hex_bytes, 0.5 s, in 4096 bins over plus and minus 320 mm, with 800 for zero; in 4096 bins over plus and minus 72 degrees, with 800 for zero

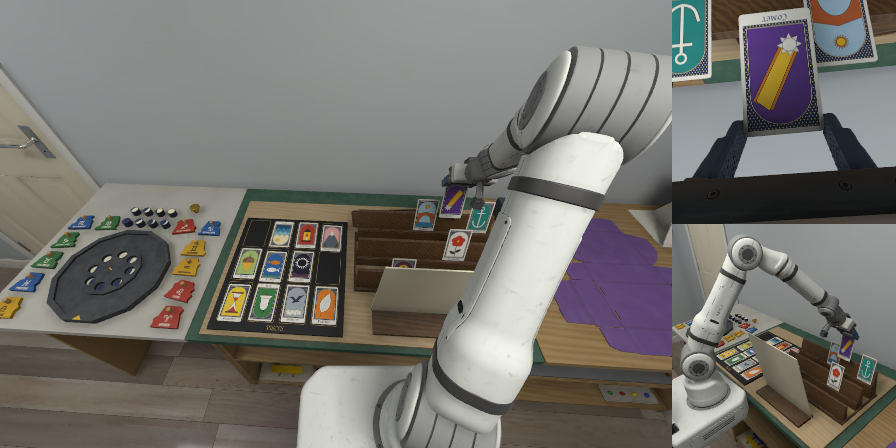R 371 541 654, 4 80 61, -100 -1 7, 70. Base. Head 0 48. Camera 804, 0 74 67, 100 0 0

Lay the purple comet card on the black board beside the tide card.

805B2D7BF8028A57FB604800800800800800
